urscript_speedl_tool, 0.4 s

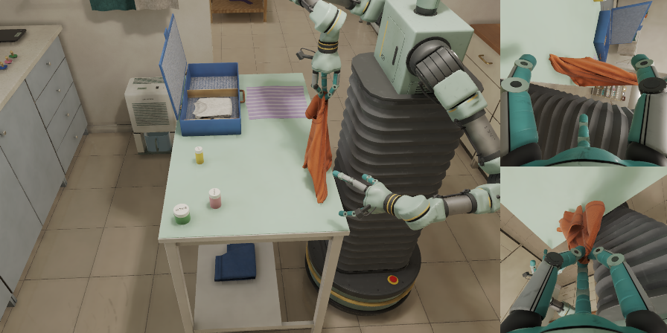R 235 686 1136, 2 100 -4, 88 0 47, 0, tips 0 -4 147, 3 9 147, -10 4 149. L 304 881 894, -58 34 74, -58 -81 -8, 142, tips 0 83 146, 71 -41 147, -71 -41 146. Base. Camera 1855, 0 66 75, 100 1 0

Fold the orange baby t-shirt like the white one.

speedl(in_tool([0.000, -0.001, 0.000, 0.00, 0.00, 0.00]), a=5) # right
rq_move(166) # right
set_thumb([0.000, 0.000, 0.000]) # right
set_index([0.000, 0.000, 0.000]) # right
set_middle([0.000, 0.000, 0.000]) # right
speedl(in_tool([0.000, 0.000, 0.000, 0.00, 0.00, 0.00]), a=5) # left
rq_move(0) # left
set_thumb([0.000, 0.000, 0.000]) # left
set_index([0.000, 0.000, 0.000]) # left
set_middle([0.000, 0.000, 0.000]) # left
set_base([0.000, 0.000, 0.000])
